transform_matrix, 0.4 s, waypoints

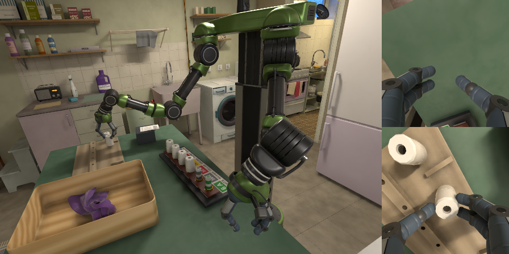R 662 -452 82, 0 0 -100, -77 64 0, 28, tips 0 -22 144, 12 23 146, -12 23 146. L 599 470 114, 0 0 -100, 77 -63 0, 30, tips 0 24 145, 12 -23 147, -12 -23 147. Base. Camera 902 685 529, -55 -74 -38, -78 62 -7
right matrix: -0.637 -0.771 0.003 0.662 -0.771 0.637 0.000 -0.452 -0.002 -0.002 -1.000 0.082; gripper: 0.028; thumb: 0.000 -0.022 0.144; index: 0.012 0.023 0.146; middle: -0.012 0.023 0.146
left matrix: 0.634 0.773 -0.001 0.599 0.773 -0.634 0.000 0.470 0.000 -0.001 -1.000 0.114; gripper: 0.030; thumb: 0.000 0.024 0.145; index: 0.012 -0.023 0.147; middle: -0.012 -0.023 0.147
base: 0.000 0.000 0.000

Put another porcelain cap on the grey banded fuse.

right matrix: -0.496 -0.868 -0.002 0.624 -0.868 0.496 0.003 -0.300 -0.001 0.003 -1.000 0.109; gripper: 0.014; thumb: 0.000 -0.012 0.141; index: 0.012 0.013 0.143; middle: -0.012 0.013 0.143
left matrix: 0.634 0.773 0.000 0.598 0.773 -0.634 0.000 0.471 0.000 -0.001 -1.000 0.114; thumb: 0.000 0.024 0.146
